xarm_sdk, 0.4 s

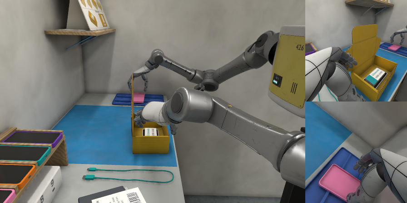R 681 -539 926, 0 0 -100, 100 0 0, 63, tips 12 11 134, 25 91 136, 6 91 135, -11 91 132. L 567 96 1001, -14 -59 -80, -90 41 -15, 91, tips 10 2 134, 25 -105 135, 7 -105 135, -12 -105 131. Base. Camera 591 745 1316, 0 -94 -34, -100 -1 3
right.set_servo_cartesian([681.3, -539.2, 926.1, 179.7, 0.2, 90.2])
right.set_gripper_position(520)
right.move_thumb(12.1, 11.2, 133.8)
right.move_index(24.8, 90.7, 135.6)
right.move_middle(6.4, 91.0, 135.5)
right.move_ring(-11.4, 91.1, 131.5)
left.set_servo_cartesian([567.4, 96.2, 1000.9, -169.4, -36.0, -120.8])
left.set_gripper_position(747)
left.move_thumb(9.9, 2.4, 133.7)
left.move_index(24.7, -104.7, 135.5)
left.move_middle(6.7, -105.1, 134.8)
left.move_ring(-11.6, -105.5, 131.5)
base.move(0.0, 0.0, 0.0)

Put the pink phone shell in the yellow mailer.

right.set_servo_cartesian([681.7, -538.8, 915.6, 179.7, 0.2, 90.2])
right.set_gripper_position(729)
right.move_thumb(9.6, -2.8, 133.9)
right.move_index(24.8, 105.0, 135.7)
right.move_middle(6.5, 104.2, 135.5)
right.move_ring(-11.4, 104.9, 131.6)
left.set_servo_cartesian([567.3, 96.2, 1000.9, -169.4, -35.9, -120.8])
left.set_gripper_position(750)
left.move_thumb(9.8, 2.2, 133.6)
left.move_index(24.7, -104.3, 135.4)
left.move_middle(7.0, -105.2, 134.9)
left.move_ring(-11.5, -104.9, 131.4)
